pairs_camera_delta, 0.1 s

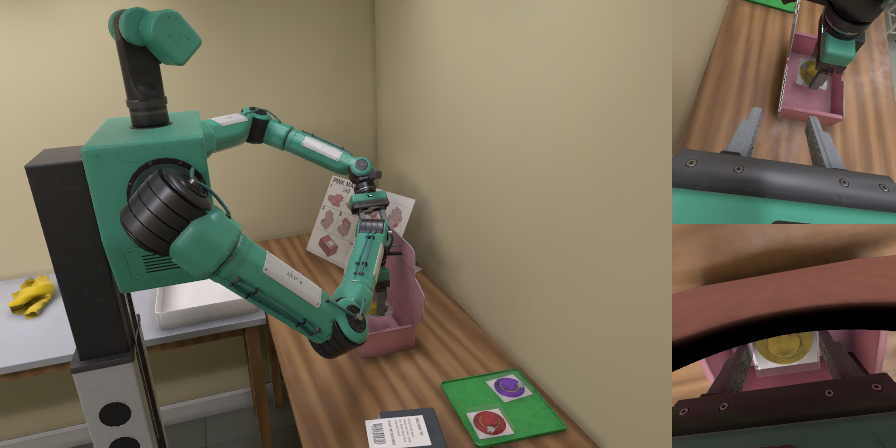R 108 216 1379, 6 93 36, 26 33 -91, 74. L 122 21 1504, 22 90 -38, -96 14 -23, 50. Base. Camera 807, -5 -93 -37

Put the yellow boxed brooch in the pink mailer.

R: position x=+3 y=+40 z=+14 rotation rx=+0.4 ry=-0.4 rz=-0.3 grip=-2 | L: position x=+0 y=+0 z=-1 | base forward=+0 left=+0 turn_left=+0.0
